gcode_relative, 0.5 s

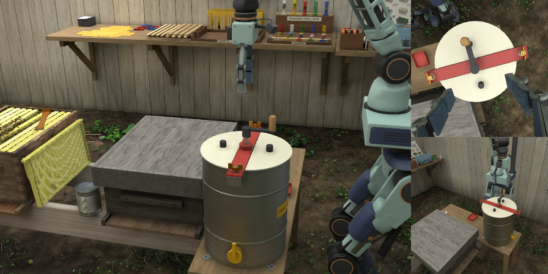R 469 278 587, -1 0 -100, 1 100 0, 91. Base. Camera 232 1605 1000, 24 -88 -40, -97 -25 -2

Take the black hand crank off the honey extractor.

G91 G1 X-2.6 Y-8.6 Z-64.3 A-0.2 B0.1 C-0.1 S44.0
